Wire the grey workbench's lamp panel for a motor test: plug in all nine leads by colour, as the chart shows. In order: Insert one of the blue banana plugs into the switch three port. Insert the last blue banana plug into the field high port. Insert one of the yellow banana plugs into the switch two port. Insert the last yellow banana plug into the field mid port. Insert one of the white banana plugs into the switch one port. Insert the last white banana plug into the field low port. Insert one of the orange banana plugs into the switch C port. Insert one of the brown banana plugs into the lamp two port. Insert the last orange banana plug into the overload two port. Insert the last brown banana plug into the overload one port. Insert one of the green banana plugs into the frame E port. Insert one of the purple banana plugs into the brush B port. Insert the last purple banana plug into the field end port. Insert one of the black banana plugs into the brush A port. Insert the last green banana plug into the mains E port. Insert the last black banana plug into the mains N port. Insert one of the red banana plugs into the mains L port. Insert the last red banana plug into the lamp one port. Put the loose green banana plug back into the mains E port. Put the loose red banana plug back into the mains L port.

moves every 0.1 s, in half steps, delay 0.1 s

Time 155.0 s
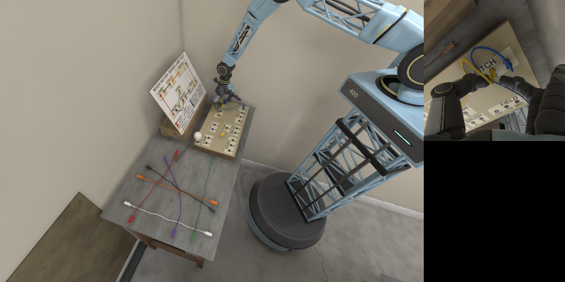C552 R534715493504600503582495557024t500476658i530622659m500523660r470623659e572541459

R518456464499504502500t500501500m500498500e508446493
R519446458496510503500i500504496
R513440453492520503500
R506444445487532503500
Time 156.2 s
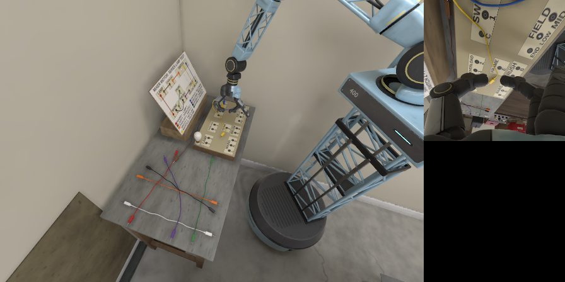C552 R536701455490596475598506484023t500476658i530622659m500522660r470625657e584527467

R487526419474554498500
R489528425477552497500
R492530436481542497500
R495528453485532499500
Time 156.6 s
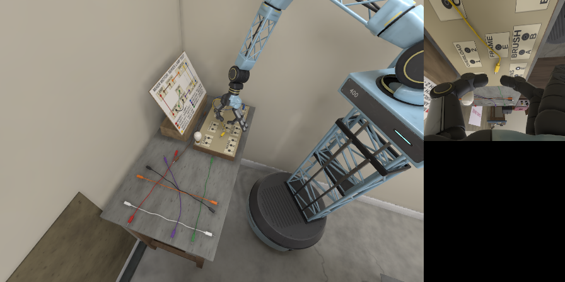C552 R534706439481592465586498448023t500476658i530622659m500522660r470625657e588536473

R495522470491518500500
R499516488496508500500
R497506496
hold
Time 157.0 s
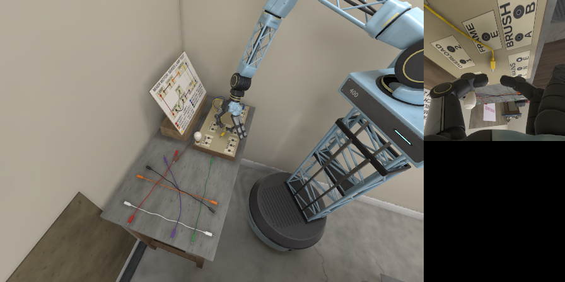C552 R534710434478590462579494439023t500476658i530622659m500522660r470625657e589540476

hold
hold
hold
R501512498
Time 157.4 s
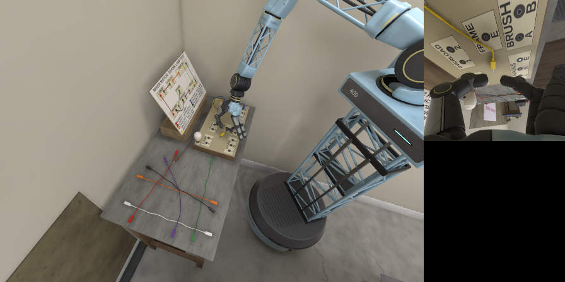C552 R533710434478590462579494439023t500476658i530622659m500522660r470625657e589541476

R501524498500498500500
R501540498500496500500
R498546499500494500500
R501544498
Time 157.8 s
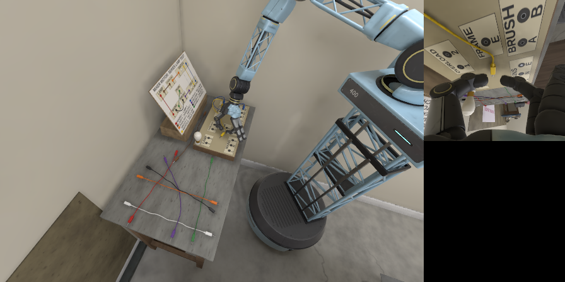C552 R534717434479590461581494441023t500476658i530622659m500522660r470625657e588547476

R500532500
R500520500
R500512500
R500508500
